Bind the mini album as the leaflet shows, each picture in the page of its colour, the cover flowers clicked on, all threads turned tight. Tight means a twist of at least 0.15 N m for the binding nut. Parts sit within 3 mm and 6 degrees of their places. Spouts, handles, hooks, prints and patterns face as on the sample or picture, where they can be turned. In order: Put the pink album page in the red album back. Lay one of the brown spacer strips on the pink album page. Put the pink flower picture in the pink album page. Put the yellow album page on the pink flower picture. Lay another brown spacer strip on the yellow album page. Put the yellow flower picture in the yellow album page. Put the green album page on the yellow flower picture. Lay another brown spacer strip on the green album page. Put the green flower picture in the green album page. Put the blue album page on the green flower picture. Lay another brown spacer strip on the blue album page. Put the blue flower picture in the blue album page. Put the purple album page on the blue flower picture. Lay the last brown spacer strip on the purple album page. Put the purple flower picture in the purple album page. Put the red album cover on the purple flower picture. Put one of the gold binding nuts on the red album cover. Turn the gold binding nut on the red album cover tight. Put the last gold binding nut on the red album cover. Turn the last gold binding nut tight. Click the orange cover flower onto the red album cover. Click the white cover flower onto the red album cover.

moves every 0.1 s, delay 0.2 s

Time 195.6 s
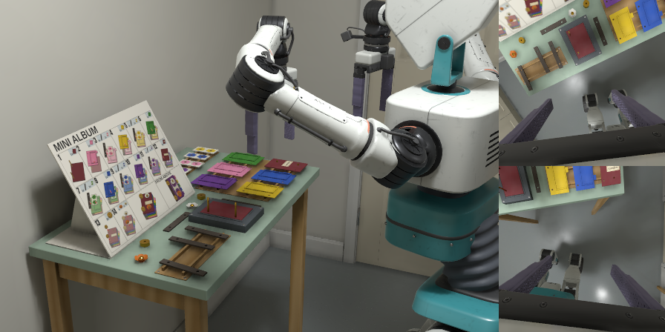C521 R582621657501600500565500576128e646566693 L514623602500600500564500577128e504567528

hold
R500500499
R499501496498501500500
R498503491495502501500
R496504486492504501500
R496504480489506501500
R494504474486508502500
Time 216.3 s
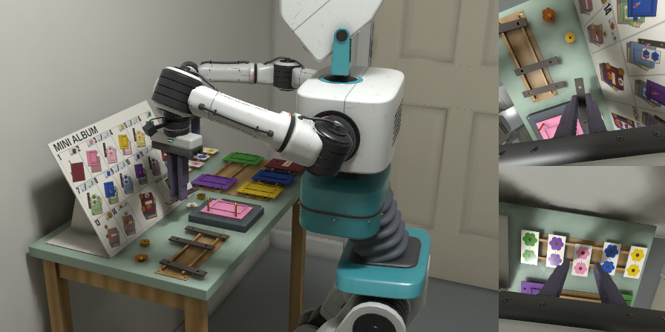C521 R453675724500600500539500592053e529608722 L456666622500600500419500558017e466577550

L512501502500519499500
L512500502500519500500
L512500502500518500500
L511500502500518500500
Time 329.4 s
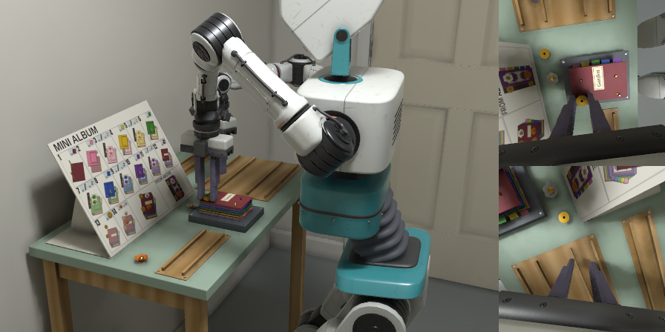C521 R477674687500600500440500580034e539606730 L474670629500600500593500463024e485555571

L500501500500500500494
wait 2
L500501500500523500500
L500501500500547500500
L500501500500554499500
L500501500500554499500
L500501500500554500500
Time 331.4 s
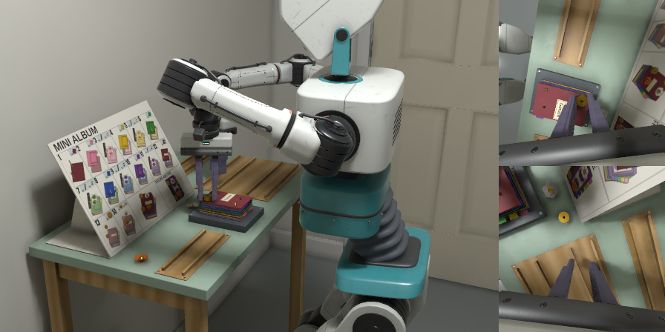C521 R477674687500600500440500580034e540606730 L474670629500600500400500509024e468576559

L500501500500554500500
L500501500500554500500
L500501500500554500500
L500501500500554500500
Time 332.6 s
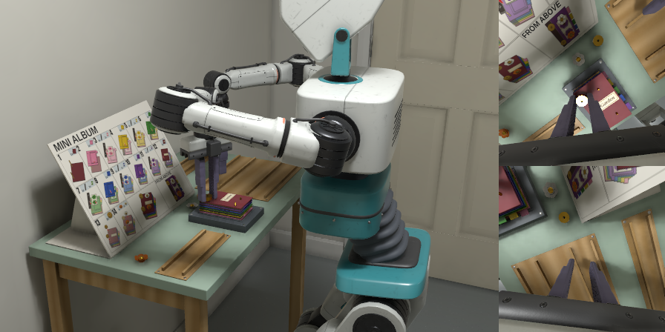C521 R477673687500600500440500580034e539606730 L474670629500600500585500552024e464588556

L500500500500511500500
hold
L500500500500496500500
L500500500500476500500
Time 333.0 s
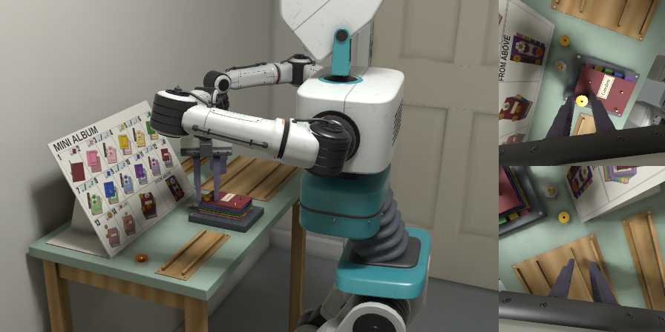C521 R477674687500600500440500580034e539607730 L474670629500600500600500506034e463590555

L500500500500456500500
L500500500500447500500e502492502
L501500500500446500500
L501500500500446500500
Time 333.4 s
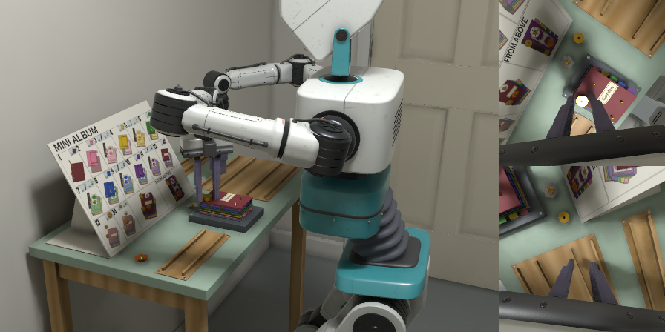C521 R477674687500600500440500580034e539606730 L474670629500600500592500540033e463589556

L500500500500446500500e502493502
L500500500500445500500
L500500500500445499500e503490501
L500500500500446499500
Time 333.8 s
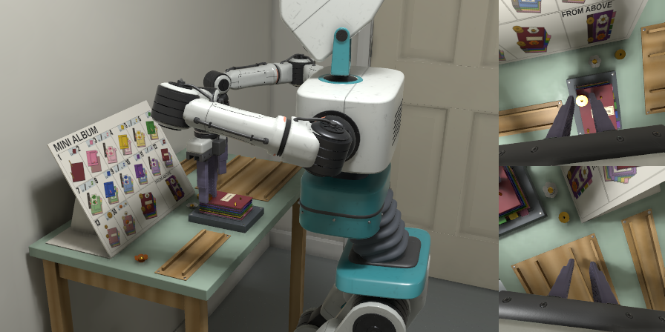C521 R477674687500600500440500580034e539606730 L474670629500600500533500594033e464585556

L500499500500446500500
L500500500500446500500
L500500500500446500500
L500500500500445500500e505488503
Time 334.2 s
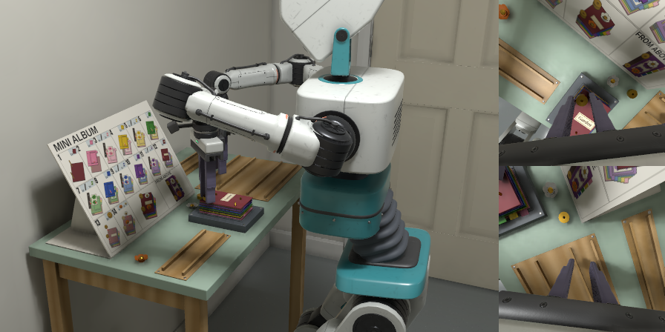C521 R477674687500600500440500580034e539607730 L474670629500600500452500588033e466581557

L500500500500445500500
L500500500500446500500
L500500500500446500500
L500500500500446501500e507486505
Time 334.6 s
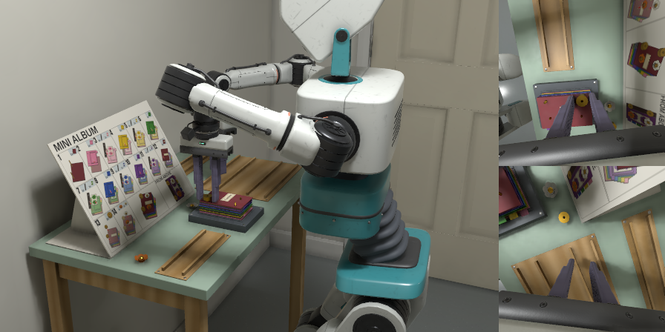C521 R477674687500600500440500580034e539607730 L474670629500600500403500523033e468577558

L500500500500446500500
L500500500500446500500
L500500500500445500500
L500500500500445500500e510484507
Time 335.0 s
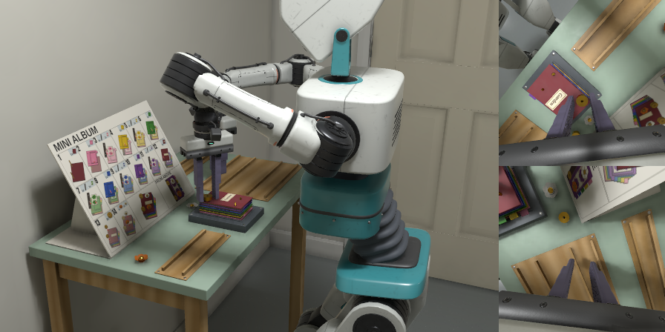C521 R477673687500600500440500580034e539607730 L474670629500600500417500444033e470572560

L500499500500446500500
L500499500500446500500
L500500500500446500500
L500500500500446500500
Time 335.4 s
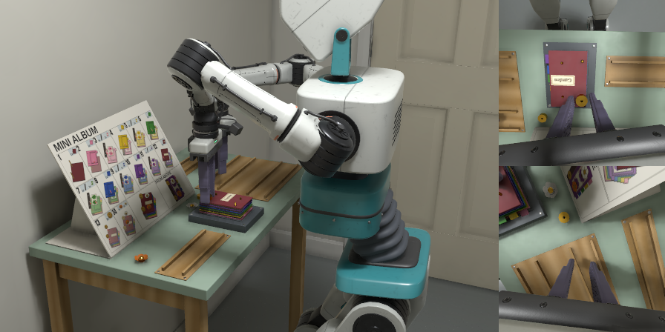C521 R477673687500600500440500580034e539606730 L474670629500600500487500401033e474566563

L500500500500446500500
L500500500500446500500
L500500500500450500500
L500500500500469500500
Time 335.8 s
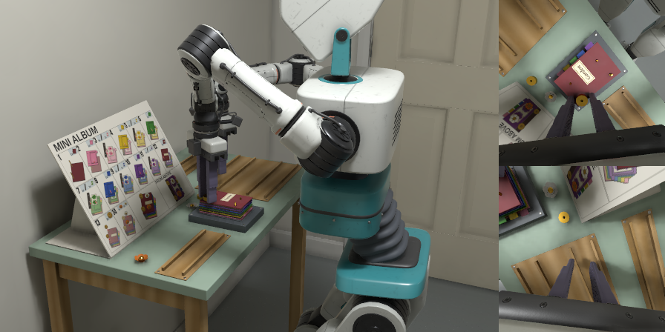C521 R477674687500600500440500580034e539607730 L474670629500600500564500423033e479559567

L500500500500489500500
hold
L500500500500501500480
hold
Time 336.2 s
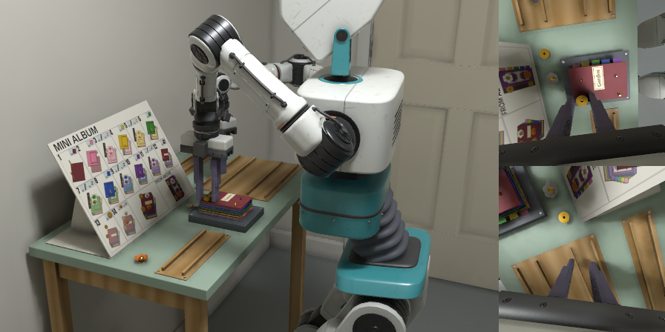C521 R477674687500600500440500580034e539607730 L474670629500600500593500463033e483556570

hold
hold
hold
hold
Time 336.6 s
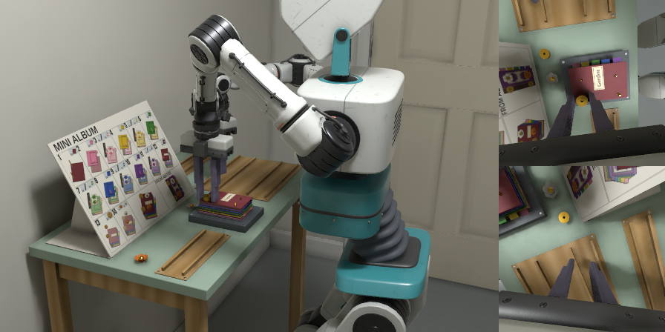C521 R477674687500600500440500580034e539606730 L474670629500600500593500462024e483556570

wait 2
L500500500500522500500
L500500500500545500500
L500500500500552500500
L500500500500552500500
